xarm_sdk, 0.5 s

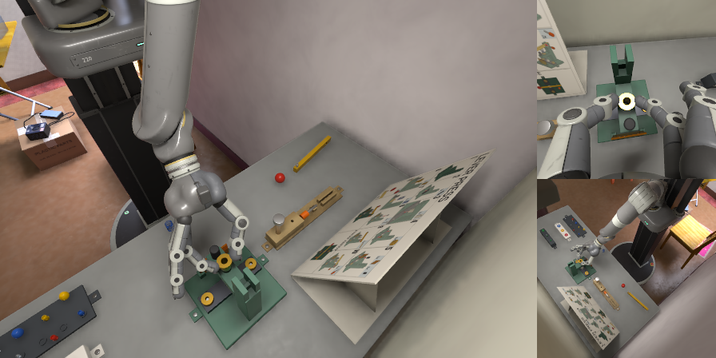R 616 -6 147, 70 -8 -71, -11 -99 0, 24, tips 0 -24 176, 30 95 176, 0 23 178, -30 96 176. Camera 860 -82 667, -51 39 -76, 61 79 0
arm.set_servo_cartesian([615.9, -5.7, 146.9, -179.9, -45.0, -6.6])
arm.set_gripper_position(133)
arm.move_thumb(0.0, -24.1, 175.8)
arm.move_index(30.3, 95.4, 176.1)
arm.move_middle(0.0, 23.1, 177.7)
arm.move_ring(-30.3, 95.7, 176.0)

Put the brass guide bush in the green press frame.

arm.set_servo_cartesian([615.2, -5.2, 140.9, -179.9, -45.0, -6.5])
arm.set_gripper_position(49)
arm.move_thumb(0.0, -14.3, 172.2)
arm.move_index(30.3, 95.7, 175.9)
arm.move_middle(0.0, 8.7, 172.6)
arm.move_ring(-30.3, 96.2, 175.9)
